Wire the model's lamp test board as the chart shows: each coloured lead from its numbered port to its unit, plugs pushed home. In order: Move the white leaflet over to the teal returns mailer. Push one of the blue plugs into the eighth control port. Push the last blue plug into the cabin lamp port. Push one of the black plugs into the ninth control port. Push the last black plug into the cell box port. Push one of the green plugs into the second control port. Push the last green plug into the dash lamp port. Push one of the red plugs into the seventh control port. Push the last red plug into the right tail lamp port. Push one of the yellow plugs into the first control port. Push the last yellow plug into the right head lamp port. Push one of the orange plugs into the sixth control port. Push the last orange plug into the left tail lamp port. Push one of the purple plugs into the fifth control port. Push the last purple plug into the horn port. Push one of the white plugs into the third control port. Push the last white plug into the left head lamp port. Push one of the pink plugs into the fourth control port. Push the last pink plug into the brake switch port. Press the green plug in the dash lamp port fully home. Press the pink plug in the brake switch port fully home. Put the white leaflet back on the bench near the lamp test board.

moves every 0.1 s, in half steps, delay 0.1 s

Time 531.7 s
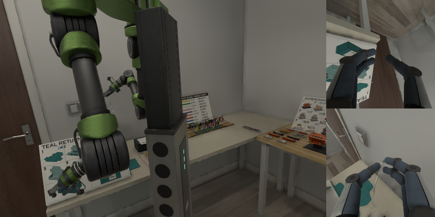C514 R384539569420551531531491595005t500491645i512517647m488511645e462564506 L374621406433572517453476415021t500520645i512482646m488481647e457549343

R500396500464510513500
R504408499467508510500
R506416498473506508500
R508426500477506507500
R508434500478504504500
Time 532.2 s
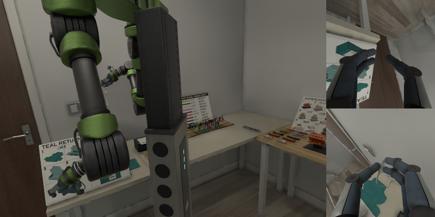C514 R384520569418552525537515591005t500491645i512517647m488511645e458560519 L374621406433572517453476415021t500520645i512482646m488481647e457549343

R508442500480502504500
R508448500482502503500
R508454500486502502500
R510460499488502501500
R508472500
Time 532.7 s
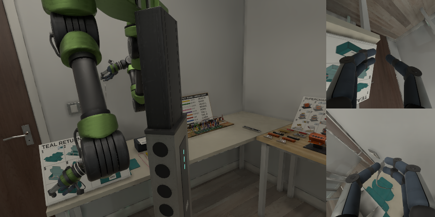C514 R385509569418553520539527588005t500491645i512517647m488511645e455557529 L374621406433572517453476415021t500520645i512482646m488481647e457549343

hold
hold
hold
R501498498
hold
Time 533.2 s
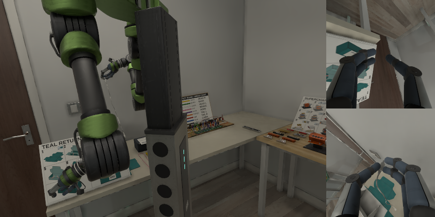C514 R386507569418553519539529587005t500491645i512517647m488511645e454555532 L374621406433572517453476415021t500520645i512482646m488481647e457549343

hold
hold
hold
hold
hold
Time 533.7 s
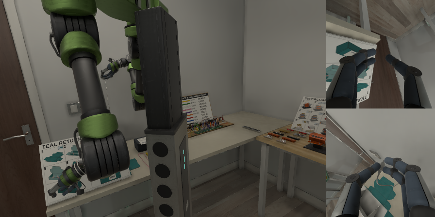C514 R386507569418553519539529587005t500491645i512517647m488511645e454555532 L374621406433572517453476415021t500520645i512482646m488481647e457549343

hold
hold
hold
hold
hold
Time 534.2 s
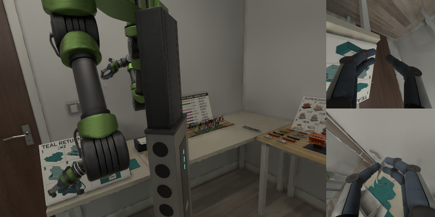C514 R386507569418553519539529587005t500491645i512517647m488511645e454555532 L374621406433572517453476415021t500520645i512482646m488481647e457549343

hold
hold
hold
hold
hold
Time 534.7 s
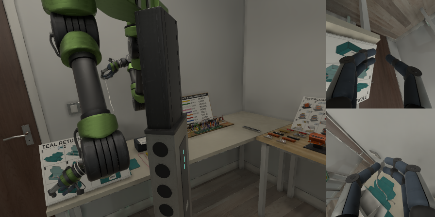C514 R386507569418553519539529587005t500491645i512517647m488511645e454555532 L374621406433572517453476415021t500520645i512482646m488481647e457549343

hold
hold
hold
hold
hold
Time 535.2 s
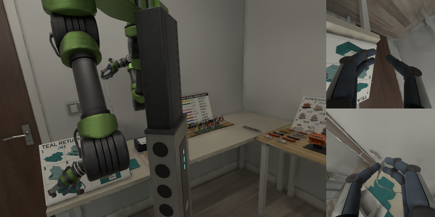C514 R386507569418553519539529587005t500491645i512517647m488511645e454555532 L374621406433572517453476415021t500520645i512482646m488481647e457549343

hold
hold
hold
hold
hold
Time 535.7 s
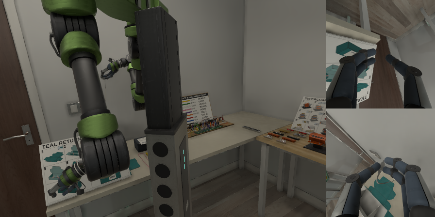C514 R386507569418553519539529587005t500491645i512517647m488511645e454555532 L374621406433572517453476415021t500520645i512482646m488481647e457549343

hold
hold
hold
hold
hold
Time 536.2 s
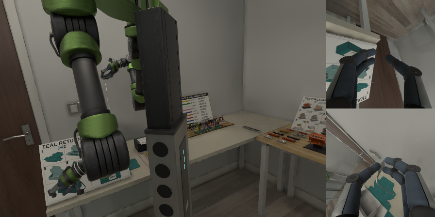C514 R386507569418553519539529587005t500491645i512517647m488511645e454555532 L374621406433572517453476415021t500520645i512482646m488481647e457549343

hold
hold
hold
B498499500
B493497500
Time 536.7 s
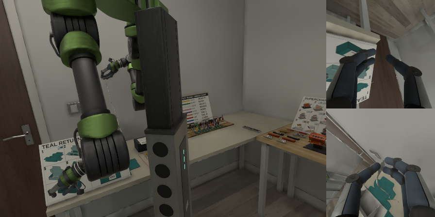C514 R386507569418553519539529587005t500491645i512517647m488511645e454555532 L374621406433572517453476415021t500520645i512482646m488481647e457549343

B484495500
B475492500
B466489500
B458486500
B451483499
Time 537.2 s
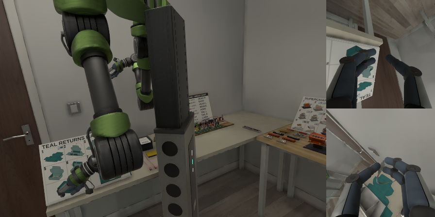C514 R397507569418553519539529587005t500491645i512517647m488511645e464555532 L386622406433572517453476415021t500520645i512482646m488481647e466549342

B445481499
B440480499
B436479500
B433477500
B430476500
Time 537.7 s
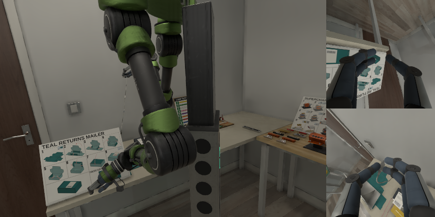C514 R429507569418553519539529587005t500491645i512517647m488511645e495555531 L418621406433572517453476415021t500520645i512482646m488481647e497549342

B429476499
B429477499
B431477499
B434478500
B438479500
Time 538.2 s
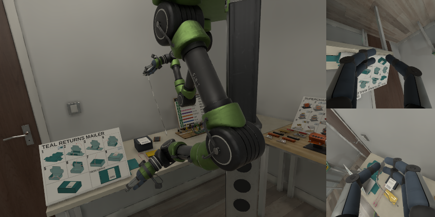C514 R468506569418553519539529587005t500491645i512517647m488511645e533555531 L456621406432572517453476415021t500520645i512482646m488481647e534549342

B443480500
B448482499
B455485499
B462487500
B470490500
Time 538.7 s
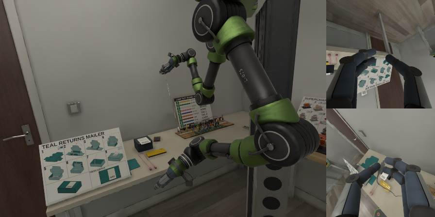C514 R497506569417553520540530587005t500491645i512517647m488511645e563555531 L485621406432572517453476415021t500520645i512482646m488481647e564549342

B478493500
B487496500
hold
hold
hold
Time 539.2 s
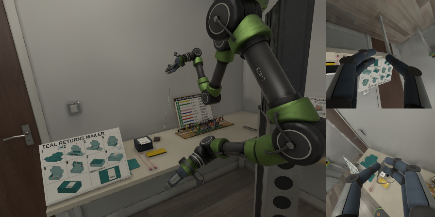C514 R506506568417553519539530587005t500491645i512517647m488511645e573555531 L493621405432572517453476415021t500520645i512482646m488481647e575549342

hold
hold
hold
hold
hold
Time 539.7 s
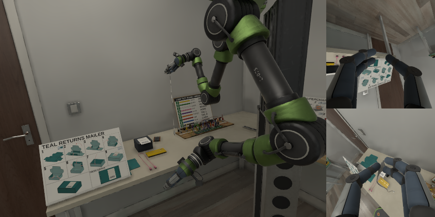C514 R505507569418553519540529587005t500491645i512517647m488511645e573555531 L493621405433572517453476415021t500520645i512482646m488481647e575549342

hold
R499516498
R501536498
R503568497
R503590497
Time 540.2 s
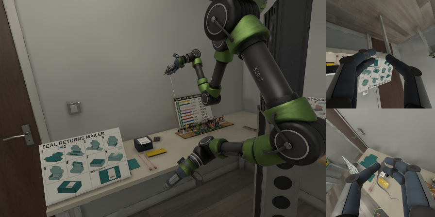C514 R504510569418553519540529587005t500491645i512517647m488511645e574556529 L492621405433572517453476415021t500520645i512482646m488481647e575549342

R503610497
R502618499
R504620501
R511616501
R521606502
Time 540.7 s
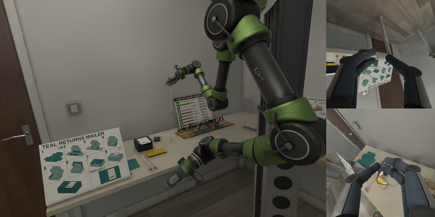C514 R505531569417553519539530587005t500491645i512517647m488511645e580562513 L493621405433572517453476415021t500520645i512482646m488481647e575549342

R532596503
R541580505
R543566506
R535542504
hold
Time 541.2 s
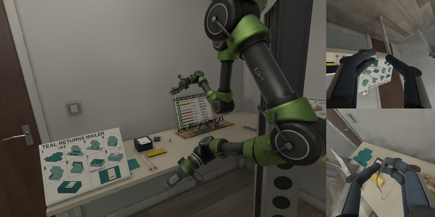C514 R511548570417553519539530587005t500491645i512517647m488511645e584564501 L493621405433572517453476415021t500520645i512482646m488481647e575549342

hold
hold
R502500499
hold
hold
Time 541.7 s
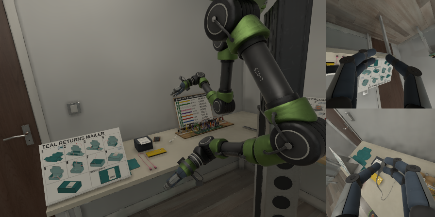C514 R513550570418553519540529587005t500491645i512517647m488511645e585564500 L493621405433572517453476415021t500520645i512482646m488481647e575549342

hold
hold
hold
hold
hold
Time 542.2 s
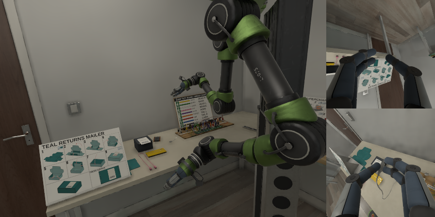C514 R513550570418553519540529587005t500491645i512517647m488511645e585564500 L493621405433572517453476415021t500520645i512482646m488481647e575549342

hold
hold
hold
hold
hold
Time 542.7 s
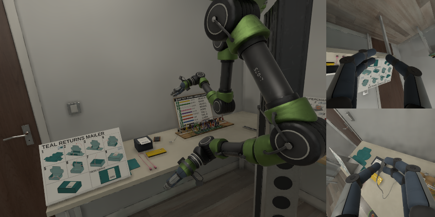C514 R513550570418553519540529587005t500491645i512517647m488511645e585564500 L493621405433572517453476415021t500520645i512482646m488481647e575549342

hold
hold
hold
hold
hold
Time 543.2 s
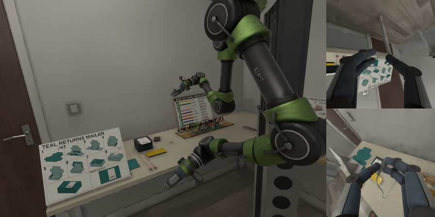C514 R513550570418553519540529587005t500491645i512517647m488511645e585564500 L493621405433572517453476415021t500520645i512482646m488481647e575549342

R514514506491510497500
R527528513479520492500
R536540516471530488500
R539540520467534487500
R539540518467534487500
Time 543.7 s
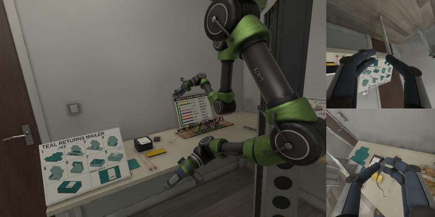C514 R516555572422559522549536579005t500491645i512517647m488511645e586565498 L493621405433572517453476415021t500520645i512482646m488481647e575549342

R537538518467534487500
R535536519466534485500
R533536519466534485500
R533536519466534485500
R535538519468534484500
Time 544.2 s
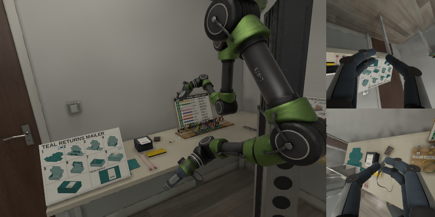C514 R524562576434571523569546556005t500491645i512517647m488511645e587565495 L493621405433572517453476415021t500520645i512482646m488481647e575549342

R537538518468534484500
R537538518468534484500
R537540518468536484500
R537540518468536484500
R537540520469536486500
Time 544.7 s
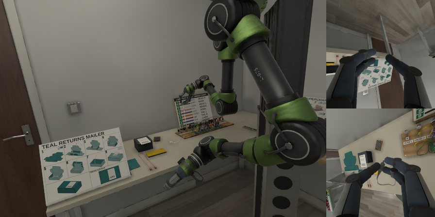C514 R531571580447582520584547527005t500491645i512517647m488511645e587565494 L493621405433572517453476415021t500520645i512482646m488481647e575549342

R535538519469534486500
R527528515476524490500
hold
hold
hold
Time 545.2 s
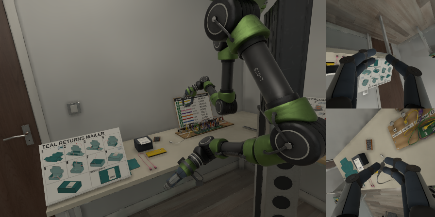C514 R536577583456589514590544505005t500491645i512517647m488511645e587565496 L493621405433572517453476415021t500520645i512482646m488481647e575549342

hold
hold
hold
B502499496
B507494484
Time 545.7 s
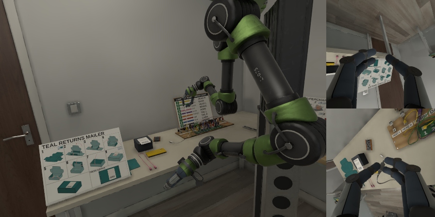C514 R536577583457589514590543504005t500491645i512517647m488511645e587565496 L493621405433572517453476415021t500520645i512482646m488481647e575549342

B515486466
B523479449
B528475439
B528474437
B525477443
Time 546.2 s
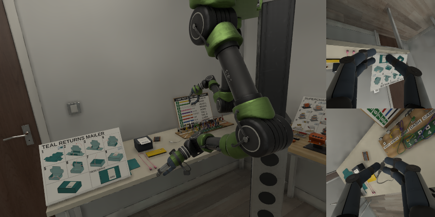C514 R554577601459589521590543490005t500491645i512517647m488511645e590565505 L483621432436572528440476424021t500520645i512482646m488481647e558549354

B519482456
B511490474
hold
hold
hold
